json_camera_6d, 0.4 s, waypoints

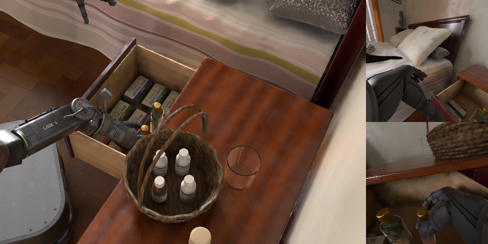R -107 29 1315, 54 -3 84, 65 65 -39, 34, tips 13 15 105, 20 61 105, 6 62 105, -8 34 51, -18 34 46. L -237 -315 1329, 55 79 29, -71 62 -34, 81, tips 13 10 103, 18 -89 104, 3 -89 105, -11 -90 102, -24 -88 86. Camera 1214, 5 -55 -83
{"right": {"position": [-0.107, 0.029, 1.315], "rotation": [0.537, -0.757, -0.373, 0.647, 0.653, -0.393], "gripper": 0.034, "thumb": [0.013, 0.015, 0.105], "index": [0.020, 0.061, 0.105], "middle": [0.006, 0.062, 0.105], "ring": [-0.008, 0.034, 0.051], "little": [-0.018, 0.034, 0.046]}, "left": {"position": [-0.237, -0.315, 1.329], "rotation": [0.441, 0.021, -0.897, -0.711, 0.618, -0.335], "gripper": 0.081, "thumb": [0.013, 0.010, 0.103], "index": [0.018, -0.089, 0.104], "middle": [0.003, -0.089, 0.105], "ring": [-0.011, -0.090, 0.102], "little": [-0.024, -0.088, 0.086]}}

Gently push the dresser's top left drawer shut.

{"right": {"position": [-0.114, 0.018, 1.296], "rotation": [0.525, -0.768, -0.366, 0.658, 0.640, -0.398], "gripper": 0.042, "thumb": [0.013, 0.012, 0.104], "index": [0.020, 0.066, 0.105], "middle": [0.006, 0.067, 0.105], "ring": [-0.008, 0.034, 0.054], "little": [-0.017, 0.033, 0.048]}, "left": {"position": [-0.237, -0.315, 1.329], "rotation": [0.440, 0.021, -0.898, -0.712, 0.618, -0.334], "gripper": 0.081, "thumb": [0.013, 0.010, 0.103], "index": [0.018, -0.089, 0.104], "middle": [0.003, -0.089, 0.105], "ring": [-0.011, -0.090, 0.102], "little": [-0.024, -0.088, 0.086]}}
